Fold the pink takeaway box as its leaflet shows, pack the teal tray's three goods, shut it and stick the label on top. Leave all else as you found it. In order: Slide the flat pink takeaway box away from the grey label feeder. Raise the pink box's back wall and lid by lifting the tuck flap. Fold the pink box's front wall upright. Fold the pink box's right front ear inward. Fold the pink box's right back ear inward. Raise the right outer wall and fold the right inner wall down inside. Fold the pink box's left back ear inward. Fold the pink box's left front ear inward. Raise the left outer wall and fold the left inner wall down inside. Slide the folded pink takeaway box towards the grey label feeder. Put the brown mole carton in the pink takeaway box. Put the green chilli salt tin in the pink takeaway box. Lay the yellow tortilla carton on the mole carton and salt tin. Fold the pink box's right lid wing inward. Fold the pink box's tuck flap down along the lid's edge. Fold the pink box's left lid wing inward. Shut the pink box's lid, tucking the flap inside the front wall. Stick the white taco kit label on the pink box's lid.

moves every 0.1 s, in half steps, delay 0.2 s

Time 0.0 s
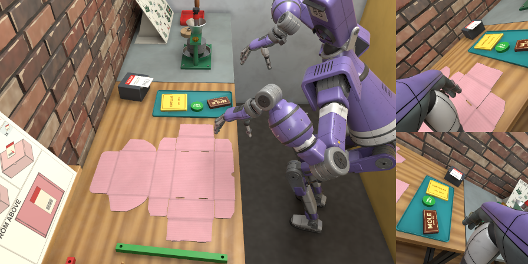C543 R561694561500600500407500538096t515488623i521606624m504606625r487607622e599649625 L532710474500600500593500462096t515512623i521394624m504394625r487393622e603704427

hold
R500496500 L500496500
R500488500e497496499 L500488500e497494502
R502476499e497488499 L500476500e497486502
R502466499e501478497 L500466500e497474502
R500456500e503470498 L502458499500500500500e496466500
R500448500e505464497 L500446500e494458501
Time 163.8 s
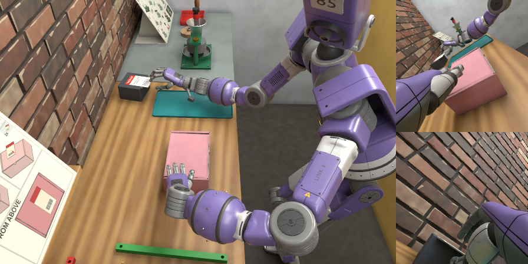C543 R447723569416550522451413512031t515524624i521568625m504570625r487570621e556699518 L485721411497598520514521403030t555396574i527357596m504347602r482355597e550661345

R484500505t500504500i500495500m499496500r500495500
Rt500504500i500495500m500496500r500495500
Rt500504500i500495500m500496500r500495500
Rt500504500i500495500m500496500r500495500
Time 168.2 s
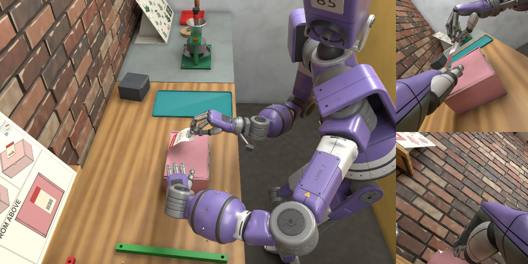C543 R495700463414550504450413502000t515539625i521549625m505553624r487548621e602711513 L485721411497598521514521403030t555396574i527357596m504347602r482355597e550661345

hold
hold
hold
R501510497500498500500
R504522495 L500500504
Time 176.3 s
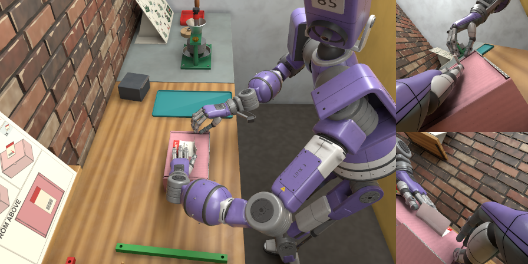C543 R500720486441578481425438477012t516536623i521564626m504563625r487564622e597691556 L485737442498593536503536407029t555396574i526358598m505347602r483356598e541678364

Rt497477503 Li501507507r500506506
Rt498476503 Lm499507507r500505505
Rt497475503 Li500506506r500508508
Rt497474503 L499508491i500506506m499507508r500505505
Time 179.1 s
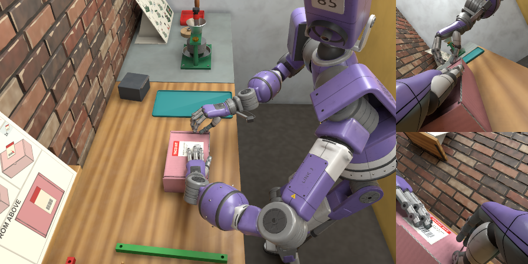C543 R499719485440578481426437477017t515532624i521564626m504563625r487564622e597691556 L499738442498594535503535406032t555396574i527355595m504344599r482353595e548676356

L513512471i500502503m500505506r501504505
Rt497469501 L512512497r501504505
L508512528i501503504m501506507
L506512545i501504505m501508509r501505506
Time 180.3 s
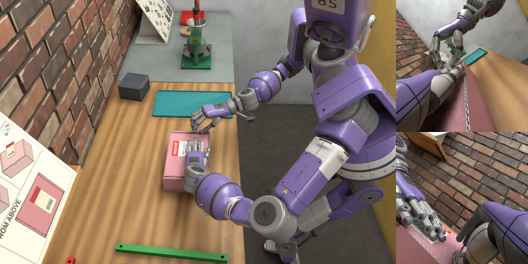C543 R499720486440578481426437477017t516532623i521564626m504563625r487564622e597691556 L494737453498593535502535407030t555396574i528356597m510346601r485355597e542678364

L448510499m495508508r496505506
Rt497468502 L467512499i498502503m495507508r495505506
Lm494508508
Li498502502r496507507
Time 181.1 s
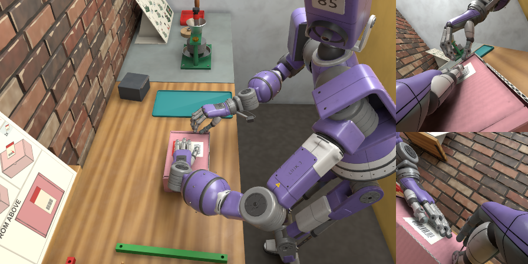C543 R499719486440578481426437477016t515533624i521564626m504563625r487564622e597691556 L486737453498594535501535406029t555396574i527358598m507347602r483356599e538679369

Rt497468501 L490510492i498501501m491507507r496504504
R502512503 L505508492i498503503r497505505
R502492503 L506508494i499503503
R503470505 Li501502502r500505505
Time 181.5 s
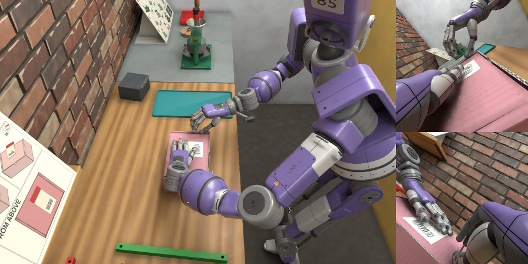C543 R499719485440578481426437477019t516530624i521564626m504563625r487564622e597691556 L485736453498594534502534406029t555396574i524358597m502347602r479356598e538678370

R503452510 Li502503503
R502446531500500500500t495486499 L499502494m497507507r501505505
R500450574499500505500t499511500e523430554 L499484494i502502503r502504504
R502464608498500508500t502524500e541404564 L498462485i502501502m498506506r502503504
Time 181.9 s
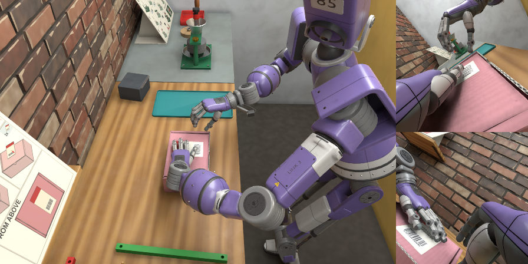C543 R500709490441578481425438477046t513503625i521564626m504563625r487564622e594685562 L486735453498594533503533406028t555396574i525359599m501348604r479358599e538678369

R504470619498500508500t502523499e547398558 L503442463495496499500i501498498r503500501e501456455
R503476594497500507500t502514499e538424536 L515440435i500497497m503497497r502496497e518452433
R502488550 L527454402497492499500m504494494r501496496e545456415
R499498514501500502500t500503500 L536470381496490498500m504494494e565460410
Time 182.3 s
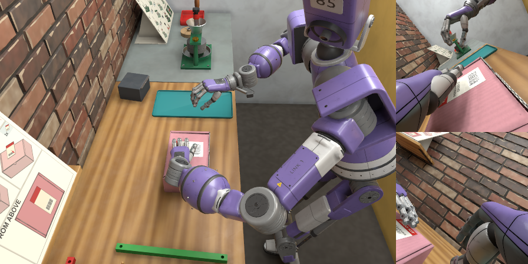C543 R499703510437575480428434478022t515527625i521564626m504563625r487564622e602666573 L487726445498595531504531405026t555396574i527358598m500352608r482358600e539670360

L540476373496490498500e576458412
L540476373497490499500e577454423
L541478375497490499500e580450431
L540476373497490499500e581444440
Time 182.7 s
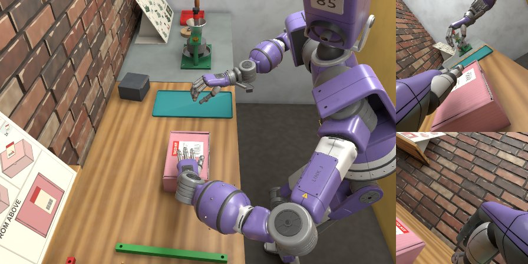C543 R499703512436574480429433478019t515530625i521564626m504563625r487564622e603665573 L496719417496596528513528405030t555396574i526357597m504347602r482355598e554662342

L540478373496490498500e577440449
L536478385496490498500
L525486417
L513492455499498498500
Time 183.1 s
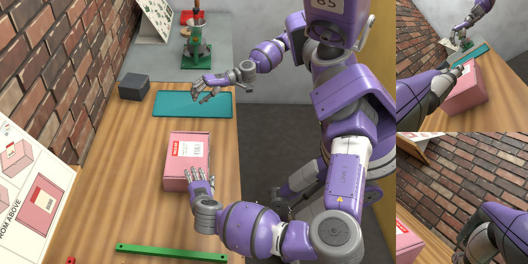C543 R499703512436574480429433478019t515530625i521564626m504563625r487564622e603665573 L504714393494596526520526406030t555396574i526357597m504346602r482355598e570649332

hold
L501500495
hold
hold
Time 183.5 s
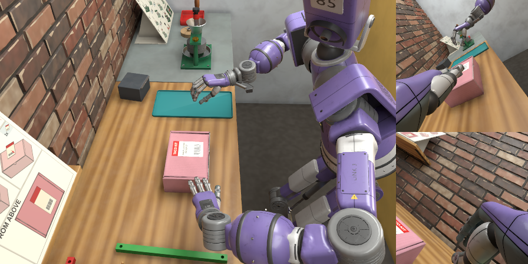C543 R499703512436574480429433478019t515530625i521564626m504563625r487564622e603665573 L505714389495597525520526406030t555396574i526357597m504346602r482355598e573647330

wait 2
R503500501
hold
R502500499
hold
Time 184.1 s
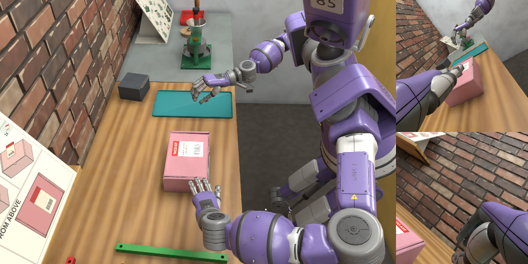C543 R500703512436574480429433478019t515530625i521564626m504563625r487564622e603665573 L505714389495597525520526405030t555396574i526357597m504346602r482355598e573647330

hold
Rt500499500i500501500m500501501r500501500
Rt500494500i500506500m500507501r500507500
Rt500488500i500512500m500512500r500511500
Rt500484500i500516500m500516500r500515500
Rt500487500i500513500m500513500r500513500
hold
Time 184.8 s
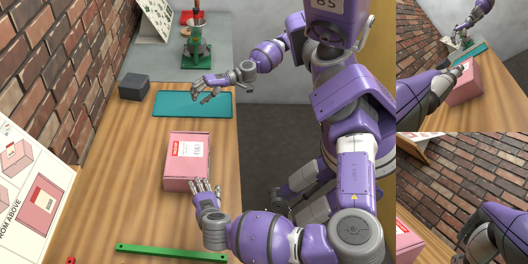C543 R500703512436574480429433478042t515519625i521576626m504576626r487575622e603665573 L505714389495597525520526406030t555396574i526357597m504346602r482355598e573647330

hold
hold
hold
hold
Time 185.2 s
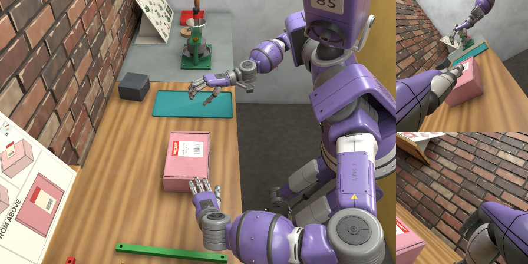C543 R500703512436574480429433478057t515511625i521583626m504583626r487583622e603665573 L505714389495597525520526406030t555396574i526357597m504346602r482355598e573647330

hold
hold
hold
hold
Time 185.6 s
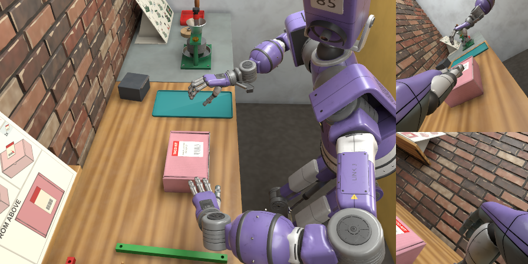C543 R500703512436574480429433478057t515511625i521583626m504583626r487583622e603665573 L505714389495597525520526406030t555396574i526357597m504346602r482355598e573647330

hold
hold
hold
hold
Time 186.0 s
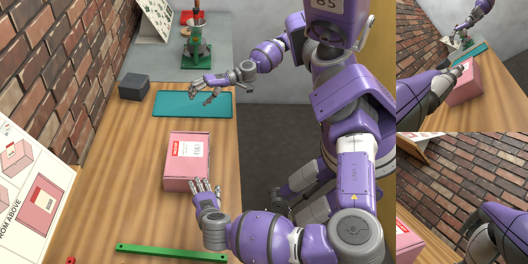C543 R500703512436574480429433478057t515511625i521583626m504583626r487583622e603665573 L505714389495597525520526406030t555396574i526357597m504346602r482355598e573647330

done
